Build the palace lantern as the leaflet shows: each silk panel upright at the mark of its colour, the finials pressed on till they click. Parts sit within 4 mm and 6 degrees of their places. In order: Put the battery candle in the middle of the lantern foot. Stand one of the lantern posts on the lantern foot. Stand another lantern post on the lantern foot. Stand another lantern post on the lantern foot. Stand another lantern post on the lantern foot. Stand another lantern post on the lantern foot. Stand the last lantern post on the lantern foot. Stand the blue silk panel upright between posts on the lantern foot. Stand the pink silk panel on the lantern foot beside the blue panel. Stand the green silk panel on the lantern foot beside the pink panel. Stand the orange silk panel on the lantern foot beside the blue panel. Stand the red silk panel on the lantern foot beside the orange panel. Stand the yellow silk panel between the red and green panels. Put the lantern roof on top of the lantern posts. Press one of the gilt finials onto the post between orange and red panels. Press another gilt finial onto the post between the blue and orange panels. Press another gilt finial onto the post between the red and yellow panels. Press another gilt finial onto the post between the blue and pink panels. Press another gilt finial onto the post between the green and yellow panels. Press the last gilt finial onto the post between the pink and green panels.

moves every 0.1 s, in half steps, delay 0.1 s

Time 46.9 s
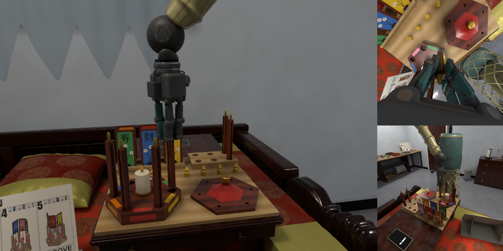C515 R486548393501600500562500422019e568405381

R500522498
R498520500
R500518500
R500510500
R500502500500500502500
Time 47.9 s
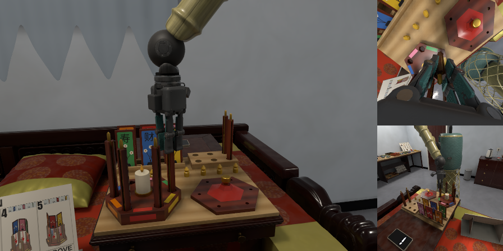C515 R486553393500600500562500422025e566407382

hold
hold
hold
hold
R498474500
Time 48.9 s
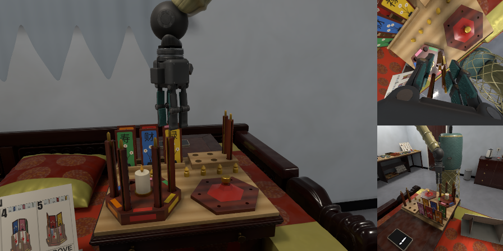C515 R490535398500600501561501421038e580400379

R570492580498514500500
R572498582500514500500
R572500582500516498500
R572498582500516498500e556518516
R572500582502514498500e556520516
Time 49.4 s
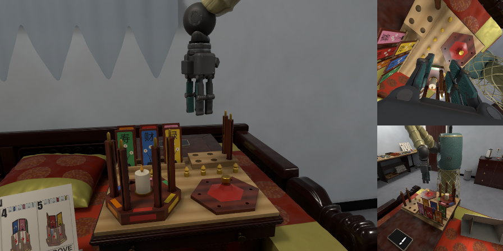C515 R509534421500600500549500413038e597404384

R572502582502514500500
R570500582500516500500
R568500580500516498500
R566508576502514498500
R562516572502512500500e534528515
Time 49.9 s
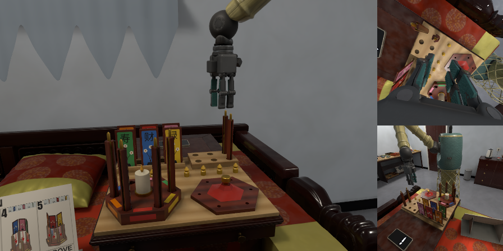C515 R528535444500600500536500407038e610410388

R545526549500508500500e522530517
R523530527e506522514
R508520510e498510508
Re496498500
hold
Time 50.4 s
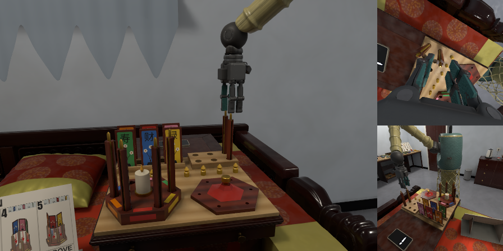C515 R535540452499600499533500406038e613415391

hold
hold
hold
R498498498
hold
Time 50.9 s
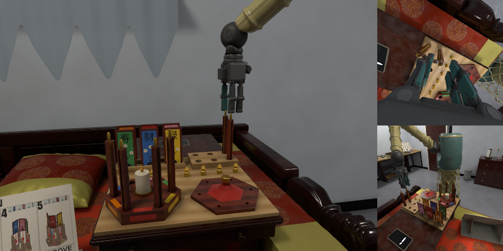C515 R535540452500600500533500406038e613415391

hold
hold
R498518498
R498538498
R498556500500502500500e487526518
R500560500e487530520
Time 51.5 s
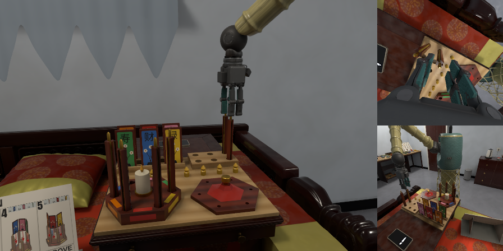C515 R535546452500600500533500406038e610418393

R500550498e490524516
R500534498502500500500e492516512
R498516498e496508506
R498504498e498502502
hold
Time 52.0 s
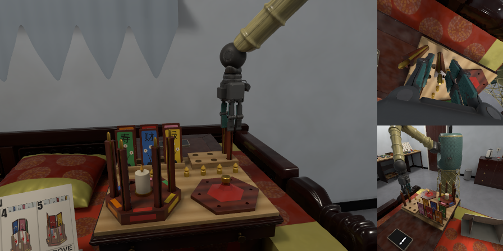C515 R535556452500600500532500405038e608422396

R500500500500500500472
hold
R500498498
R500498498
hold
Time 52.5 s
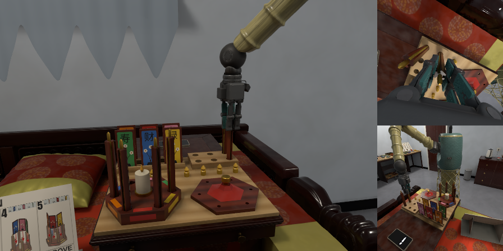C515 R535556452500600500532500405019e608422396

hold
R500476500
R498452498
R490428496500502500500
R476418495500506500500
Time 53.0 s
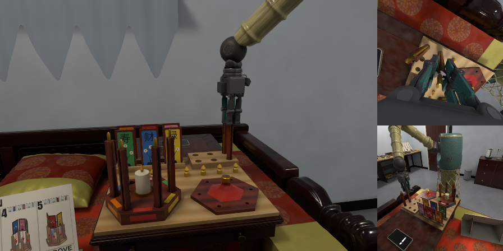C515 R534547452499600500532501405019e610417393

R446436490500512500500
R418464486500518498500
R407490475498522498500e422490498
R405500465500522500500e424492496
R411504455500522502500e424488490
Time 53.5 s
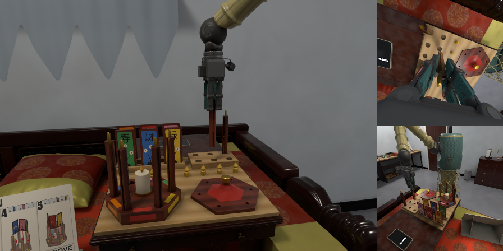C515 R514538446501600500515500401019e594411390

R413502449500522502500e424486486
R414504445500522500500e424488484
R414504445500522500500
R418504444500522502500
R420504444500522502500
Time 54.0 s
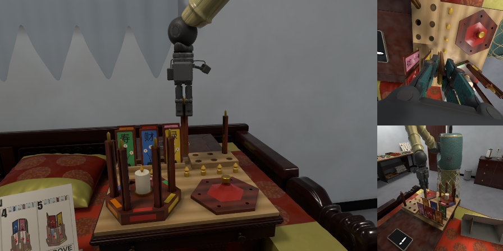C515 R490539431500600500493500400019e572408384

R420504442500522500500
R418502440500522500500
R418502440500522500500e431496470
R422504440500522502500
R426504442500520502500
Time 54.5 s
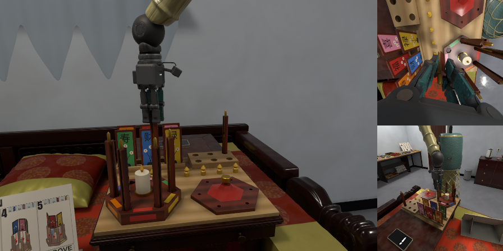C515 R469541415500600501472501404019e551406375

R430504446500516500500
R445502456500510500500
R465500473
R484500488
hold
